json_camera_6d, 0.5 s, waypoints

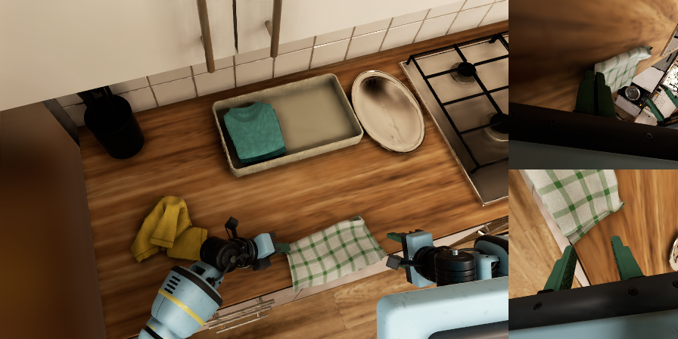R 338 188 952, -21 -4 98, -16 -98 -8, 46. L 77 204 1021, 73 7 68, 62 -50 -61, 2. Base. Camera 1944, 1 -42 -91
{"right": {"position": [0.338, 0.188, 0.952], "rotation": [-0.965, 0.173, -0.197, -0.161, -0.984, -0.075], "gripper": 0.046}, "left": {"position": [0.077, 0.204, 1.021], "rotation": [-0.292, -0.864, 0.411, 0.615, -0.499, -0.610], "gripper": 0.002}, "base": [0.000, 0.000, 0.000]}

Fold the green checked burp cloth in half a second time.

{"right": {"position": [0.339, 0.239, 0.979], "rotation": [-0.942, 0.287, -0.174, -0.203, -0.901, -0.383], "gripper": 0.037}, "left": {"position": [0.077, 0.204, 1.021], "rotation": [-0.292, -0.863, 0.412, 0.616, -0.499, -0.609], "gripper": 0.000}, "base": [0.000, 0.000, 0.000]}
